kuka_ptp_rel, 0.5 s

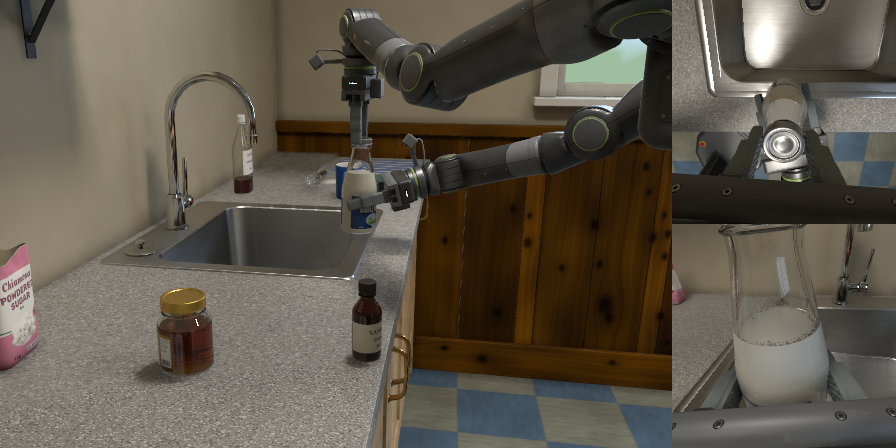R joints 53 -13 23 86 -35 -100, 719 157 109, 51 83 -25, 86 -52 2, 69. L joints 70 5 43 12 -110 -127, 710 145 238, 1 0 -100, 65 -76 0, 42. Torso joints 875. Camera -294 897 401, 79 -55 -26, -57 -82 0

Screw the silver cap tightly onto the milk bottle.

R: PTP_REL {A1 -0.10, A2 -0.03, A3 -0.04, A4 0.68, A5 -0.10, A6 -0.82}
R: GRIP(87.0)
L: PTP_REL {A1 0.06, A2 0.12, A3 -0.12, A4 0.05, A5 0.04, A6 -0.10}
L: GRIP(32.7)
